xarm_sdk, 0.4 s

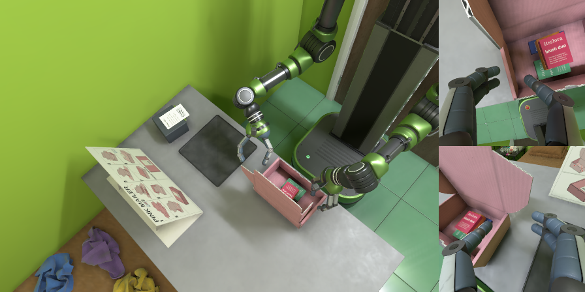R 591 -162 141, 73 42 -54, 50 -87 1, 66, tips 0 -42 146, 12 41 147, -12 41 147. L 551 108 111, 42 -1 -91, -37 -92 -15, 40, tips 0 29 146, 12 -28 146, -12 -28 146. Base. Camera 948 182 1304, -24 -37 -90, -68 72 -12
right.set_servo_cartesian([590.9, -161.7, 141.4, 179.4, -57.1, 30.5])
right.set_gripper_position(445)
right.move_thumb(0.0, -42.2, 145.6)
right.move_index(11.5, 41.2, 146.6)
right.move_middle(-11.5, 40.8, 146.5)
left.set_servo_cartesian([550.7, 107.8, 111.1, -170.4, -22.9, -25.5])
left.set_gripper_position(270)
left.move_thumb(0.0, 29.5, 145.6)
left.move_index(11.5, -27.7, 146.1)
left.move_middle(-11.5, -27.7, 146.3)
base.move(0.0, 0.0, 0.0)

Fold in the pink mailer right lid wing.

right.set_servo_cartesian([596.7, -169.5, 145.3, 180.2, -61.6, 31.2])
right.set_gripper_position(454)
right.move_thumb(0.0, -42.9, 145.6)
right.move_index(11.5, 42.2, 146.6)
right.move_middle(-11.5, 41.7, 146.5)
left.set_servo_cartesian([551.1, 107.4, 110.6, -170.4, -22.9, -25.5])
left.set_gripper_position(271)
left.move_thumb(0.0, 29.2, 145.0)
left.move_index(11.5, -28.1, 146.2)
left.move_middle(-11.5, -28.4, 146.4)
